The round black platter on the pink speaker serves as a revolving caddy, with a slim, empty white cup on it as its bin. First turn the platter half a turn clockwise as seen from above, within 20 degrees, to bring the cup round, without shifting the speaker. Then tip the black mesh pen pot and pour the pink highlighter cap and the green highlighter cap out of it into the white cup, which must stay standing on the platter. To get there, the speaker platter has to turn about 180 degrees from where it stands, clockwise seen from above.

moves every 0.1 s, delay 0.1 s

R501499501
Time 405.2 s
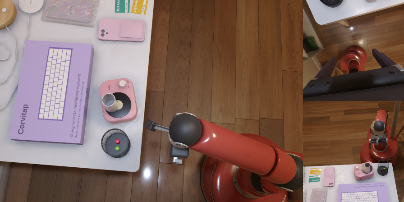C576 R520735275500600500508500600110e595715252

R500497502501500501500
R497493505503500503500
R493487511507501507500
R488480519510501510500
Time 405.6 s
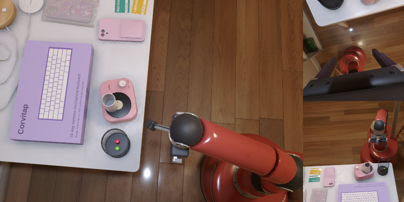C576 R519734276497600503508497600110e595715252

R483476526513501512500
R479477531513501513500
R477479534514501513500
R476479537514501514500
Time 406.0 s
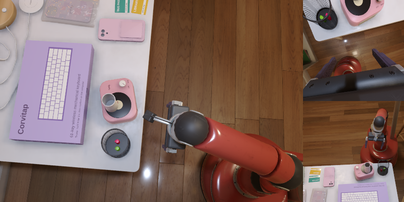C576 R512725287481596520511482598110e593715252

R474481538514501514500
R474483539514501514500
R473485540514501513500
R473487541514501513500
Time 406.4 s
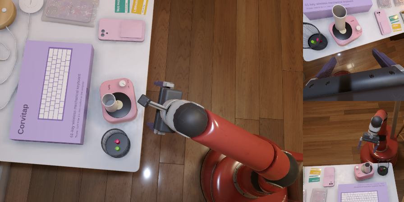C576 R502718300466587536517467593110e590716254

R473490541514501514500
R474491539514501514500
R477493536513501513500
R479496532512501512500
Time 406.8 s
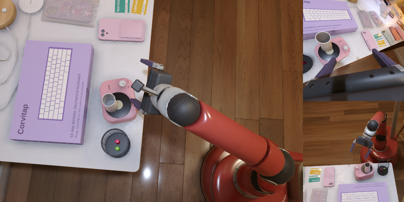C576 R491714317452570552525454585110e587717256

R485498524510500510500
R490499515507500507500
R496499507
hold
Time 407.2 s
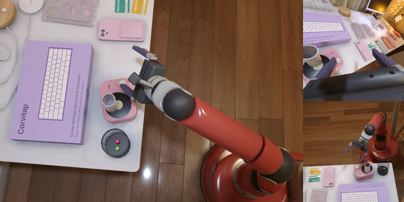C576 R483713327444555562533446578110e588717256

hold
hold
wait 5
R501503497
R501509492
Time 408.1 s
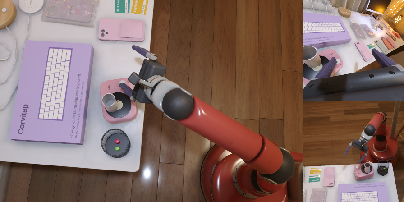C576 R483713327444555562533446578110e588717256

R501517488
R501523488
R500523491
R500519496
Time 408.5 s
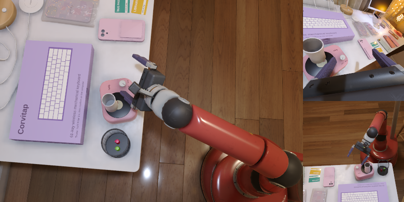C576 R483721323444555562533446577110e592716254

R500512499500500500500
R501506500
hold
hold
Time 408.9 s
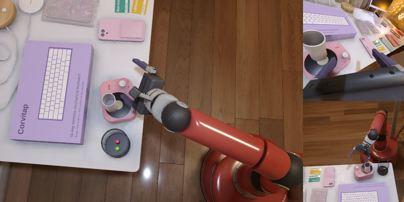C576 R483725322443554562533446577110e594715253

hold
R501502500
R503502499
R505503497
R506503494
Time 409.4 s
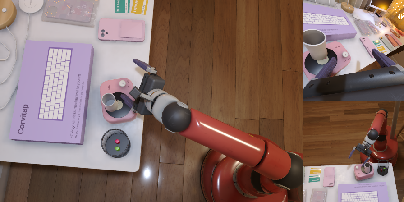C576 R483725322443554562533446577110e595715253

R507503491
R507503487
R505504485
R502504484
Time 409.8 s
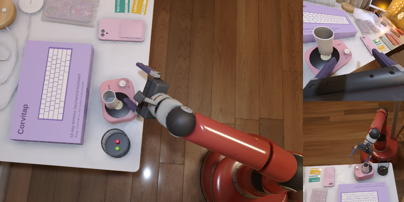C576 R486725318443554562534447577109e598714251

R498505484
R494505484
R491505486
R488505488
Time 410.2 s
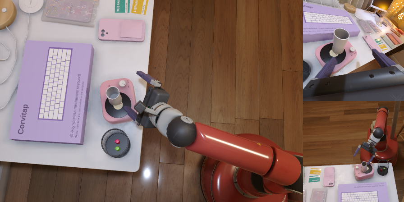C576 R486725312443554562534447577109e600714250

R485505491
R483505494
R483505498
R482505502
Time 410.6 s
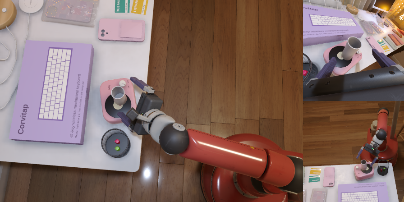C576 R481725308443554562534447578109e596714250

R483504505
R485505508
R489505508
R493505507
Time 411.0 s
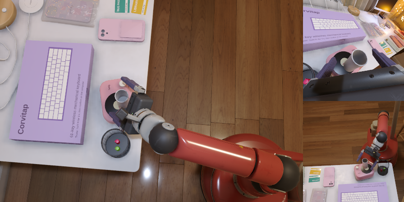C576 R474725308443554562534447578110e589716251

R496504506
R499504504
hold
hold
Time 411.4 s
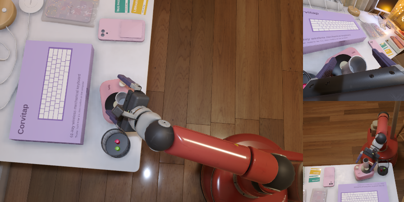C576 R472725310443554562534447578110e587717252

R500504502
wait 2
R501496501
R501487500501501499500
R502474493498505503500
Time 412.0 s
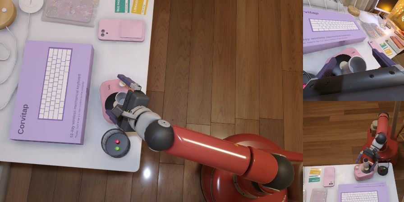C576 R472725310443554562534447578110e587717252

R503467485494509507500
R505469477491512510500
R505477472491513511500
R506485465491513511500
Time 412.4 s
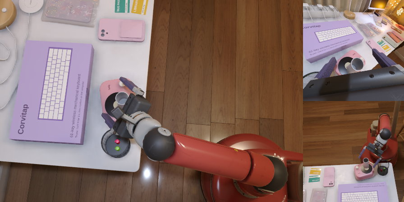C576 R473713303446554564549458577110e583718251

R506493461491513511500
R506500458491513511500
R506507458491513510500
R506514459490512510500
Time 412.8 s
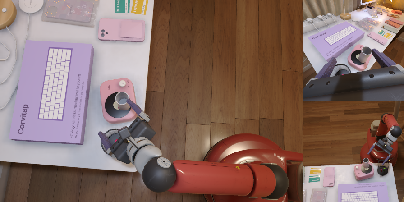C576 R475710288449554567565474571110e583718246

R506518462491512510500
R506520467492511509500
R505520473493509507500
R504516482494507505500
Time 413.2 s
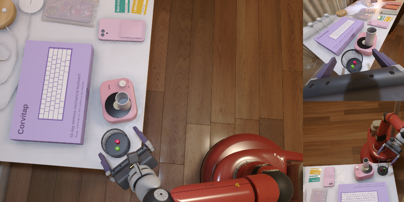C576 R477718271453556568580494560110e585717241

R503511490496504504500
R501505496498502502500
hold
hold
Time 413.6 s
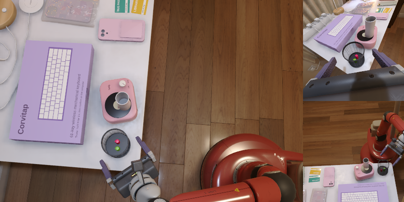C576 R478722267455557568583500555110e586717240

R501500501
hold
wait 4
R501499502
hold
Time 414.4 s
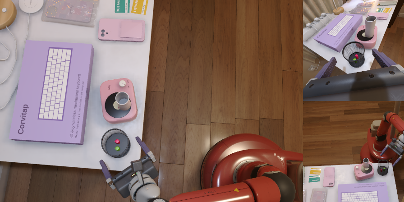C576 R478723267455557568583500555110e586717240

hold
hold
R498507504
R496515508
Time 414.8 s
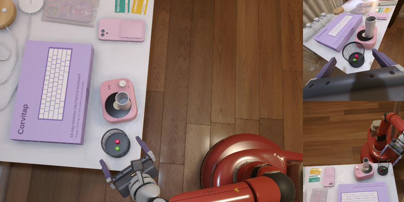C576 R478722267455557568583500555110e586717240

R492526514
R490532518500500500486
R490531518
R492524515
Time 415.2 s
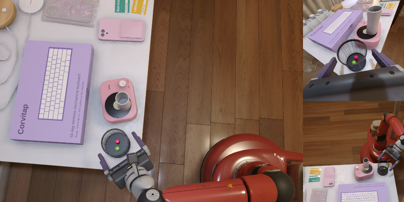C576 R474734273455557568583500555100e586717241

R495515510
R497508506
R499503503
hold
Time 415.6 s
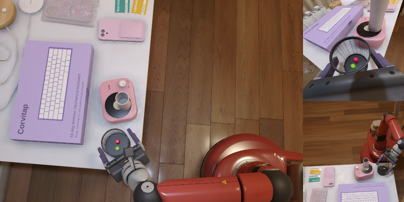C576 R472740276455557568583500555096e585717242

hold
R501499501500500500479
hold
hold
